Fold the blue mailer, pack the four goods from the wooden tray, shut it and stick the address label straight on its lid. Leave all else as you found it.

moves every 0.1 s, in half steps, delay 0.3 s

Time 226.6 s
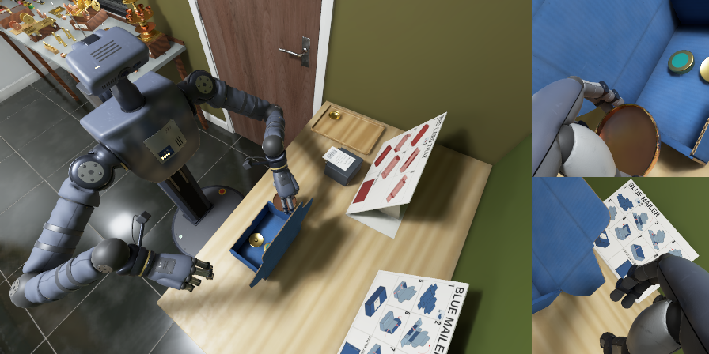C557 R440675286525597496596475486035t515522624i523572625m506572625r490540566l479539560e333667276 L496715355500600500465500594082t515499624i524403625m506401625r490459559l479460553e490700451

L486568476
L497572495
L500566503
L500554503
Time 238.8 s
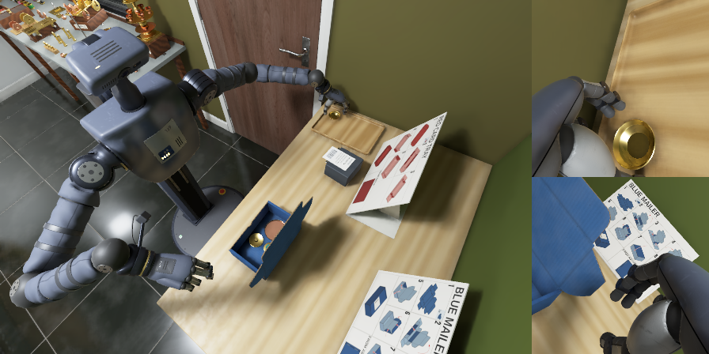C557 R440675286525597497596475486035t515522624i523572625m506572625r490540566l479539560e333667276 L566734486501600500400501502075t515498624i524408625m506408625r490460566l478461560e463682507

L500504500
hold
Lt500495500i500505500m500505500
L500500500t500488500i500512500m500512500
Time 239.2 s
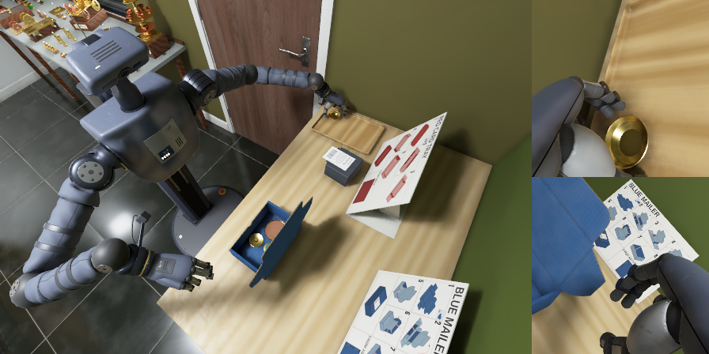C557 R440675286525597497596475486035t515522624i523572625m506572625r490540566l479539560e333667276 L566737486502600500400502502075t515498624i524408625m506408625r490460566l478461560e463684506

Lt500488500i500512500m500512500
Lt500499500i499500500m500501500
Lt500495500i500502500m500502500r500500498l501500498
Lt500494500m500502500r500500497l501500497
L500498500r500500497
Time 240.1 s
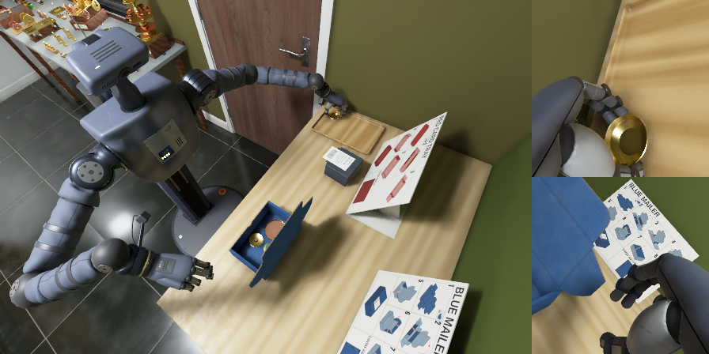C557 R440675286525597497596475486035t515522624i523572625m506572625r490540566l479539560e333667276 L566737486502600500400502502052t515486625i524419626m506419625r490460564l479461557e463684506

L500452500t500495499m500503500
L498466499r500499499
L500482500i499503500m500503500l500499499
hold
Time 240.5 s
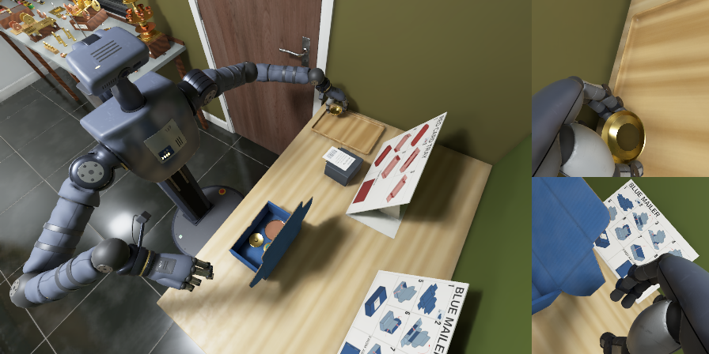C557 R440675286525597497596475486035t515522624i523572625m506572625r490540566l479539560e333667276 L566729486502600500400502502047t515483624i524421625m506421625r490460560l479461555e463682508

Lt500497500i499502500m500502500l500500501
Lt500498500i500501500m500501500r500500501
L498496499t500499500r500500502l501501502
L495484491r500500503l501501502
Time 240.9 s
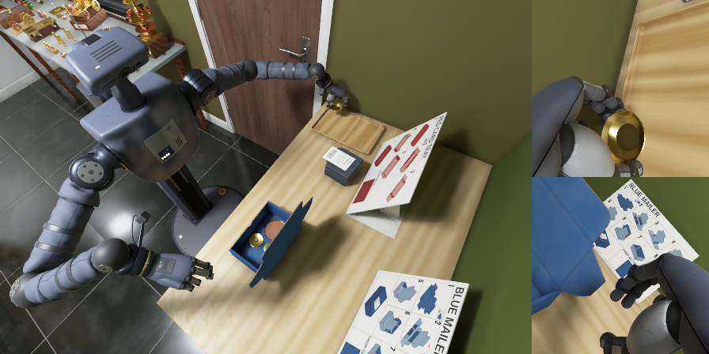C557 R440675286525597497596475486035t515522624i523572625m506572625r490540566l479539560e333667276 L566725486502600500400502502046t515483624i524422625m506422625r490459560l478459554e463680508

L488472477l500501502
L476458457500502500500t500499500i500500499r500500502l500500502
L466452435500506500500e494492508
L457466417500510500500r500501502e495494506
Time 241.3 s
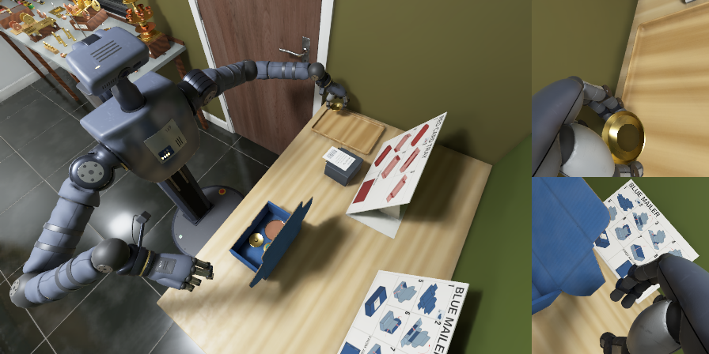C557 R440675286525597497596475486035t515522624i523572625m506572625r490540566l479539560e333667276 L565724485502600500400502502047t515484624i524422626m506422625r490459561l479460556e463680508

L452484408499514502500t501498500i500501501e496500502
L449496405499516502500t501496500r499500500e498504499
L450498404500516500500t501495500r499499498l500500499e504500498
L448498402500516500500t500496500i500502500m500502500e513492497
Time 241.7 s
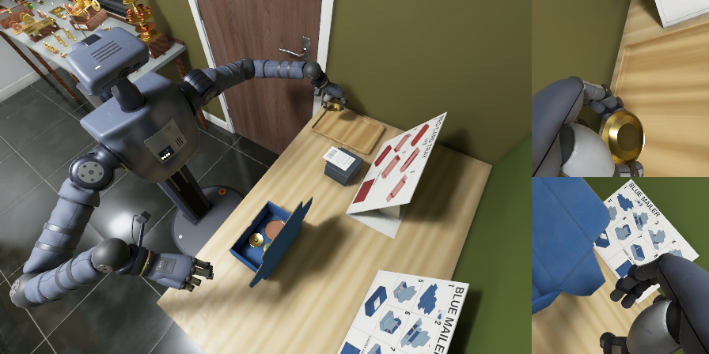C557 R440675286525597497596475486035t515522624i523572625m506572625r490540566l479539560e333667276 L558715472502600500400502506048t515485624i524422625m506422625r491459564l479460557e462679509

L450496404499516502500t500498500e519484495
L448498402499516502500e526478493
L451498402499516502500m500501500
L450498401499518502500t499499500i500501500r500500501l501500501
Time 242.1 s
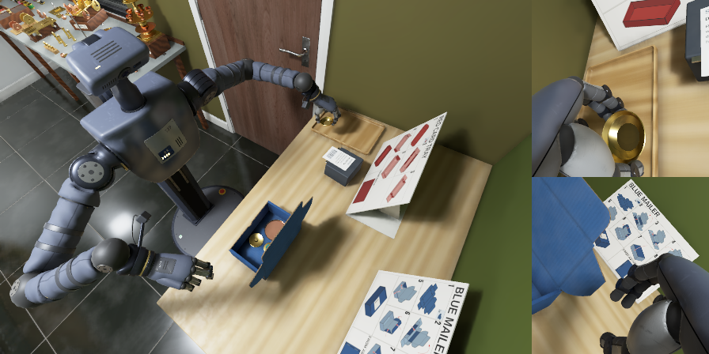C557 R440675286525597496596475486035t515522624i523572625m506572625r490540566l479539560e333667276 L547714451502600500402502518047t516483625i524422626m506422625r490459563l478460557e463679509

L451496402498518499500
L455496416498514499500e545476475
L460498426499512502500r500500501e532534462
L457500420499514502500l500501501e526572446
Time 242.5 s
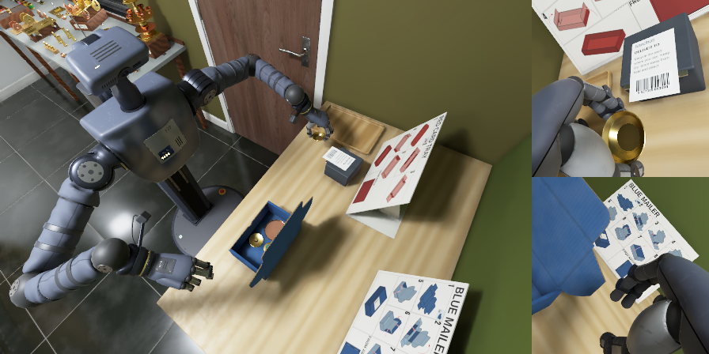C557 R440675286525597496596475486035t515522624i523572625m506572625r490540566l479539560e333667276 L536714430501600500405501530047t515484625i524422626m506422626r490459563l478460557e471672507

L453498409499516502500t500499500
L451496402499516502500
L450496401498516499500
L448496400498516499500
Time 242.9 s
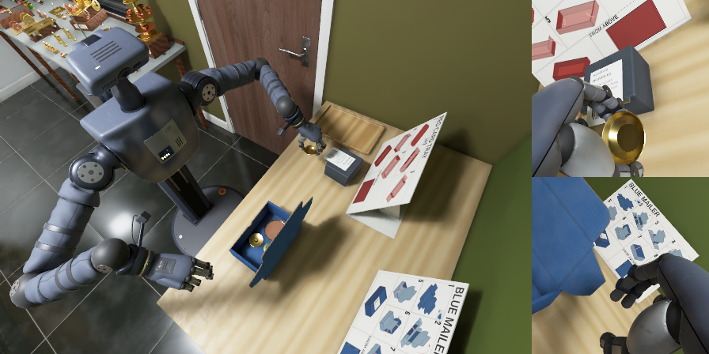C557 R440675286525597496596475486035t515522624i523572625m506572625r490540566l479539560e333667276 L526714412501600500408501540047t515484625i524422626m506422626r490459564l479460558e479677499

L448496402500516500500e528542407
L450498404500516500500r500500501e525532404
L449500405500512500500e516532399
L444500404499508502500
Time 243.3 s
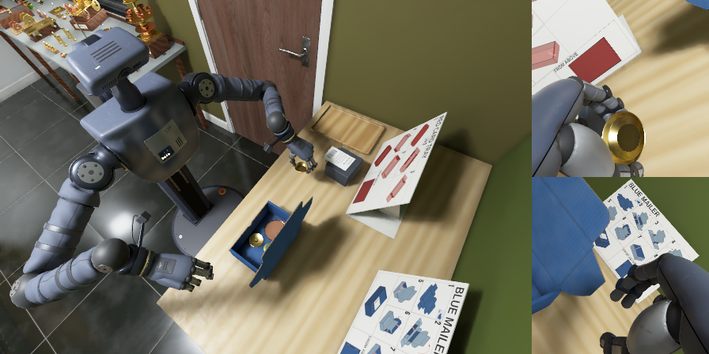C557 R440675286525597496596475486035t515522624i523572625m506572625r490540566l479539560e333667276 L515713390501600499414502551048t515485625i524422626m506422626r490459564l479461558e485692479

L444500404499506502500
L445502407
L445502407
L445502407
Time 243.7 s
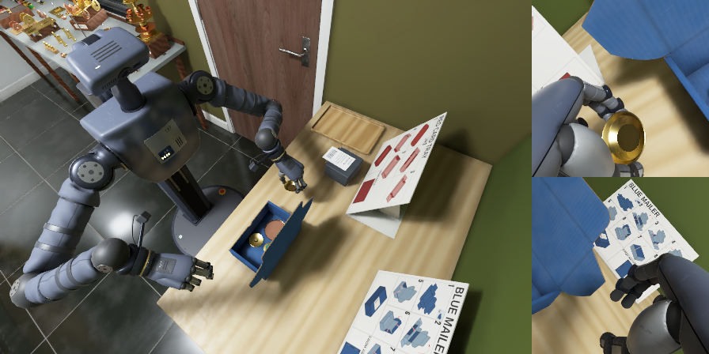C557 R440675286525597496596475486035t515522624i523572625m506572625r490540566l479539560e333667276 L504713369501600499419501558048t515485625i524422626m506422626r490459565l479461558e489699457

L442502407498500499500
L442504407
L443502406e477490406
L443502406e493466411
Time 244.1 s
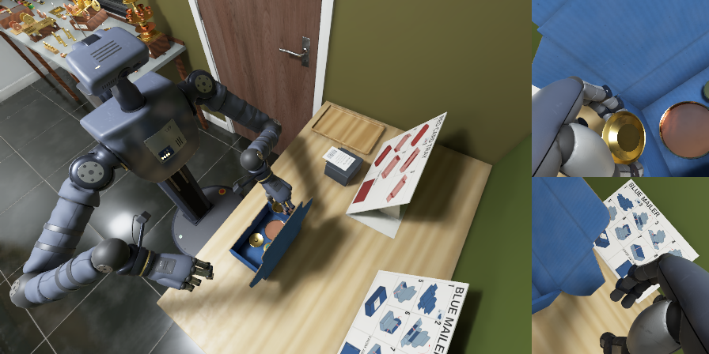C557 R440675286525597496596475486035t515522624i523572625m506572625r490540566l479539560e333667276 L491714348500600499420501559048t515485625i524422626m506422626r490459565l479461558e487703433

L445502407e494458414
L450514417e478476427
L457534433
L472554456
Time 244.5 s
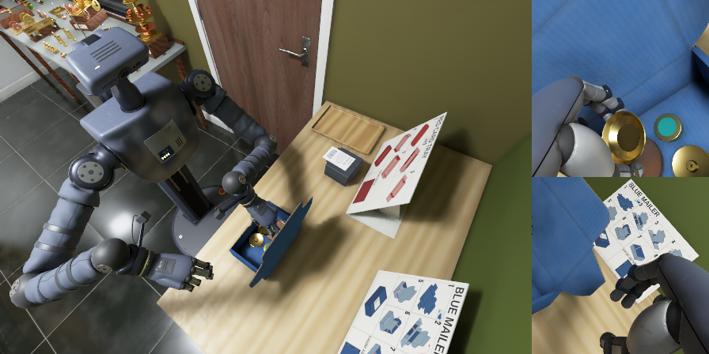C557 R440675286525597496596475486035t515522624i523572625m506572625r490540566l479539560e333667276 L479714328501600499420502559048t515485625i524422626m506422626r490459565l479461558e482701412

L488570483
L498574499
L502566504
L500550503
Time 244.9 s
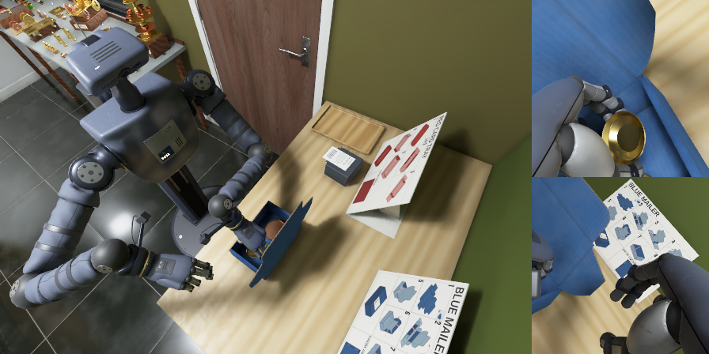C557 R440675286525597497596475486035t515522624i523572625m506572625r490540566l479539560e333667276 L470721313501600499420501559048t515485625i524422626m506422626r490459565l479461558e476699400

L500534500
L500518500t500499500
Lt500499500m500501500
Lt500502500i500498500m500498500
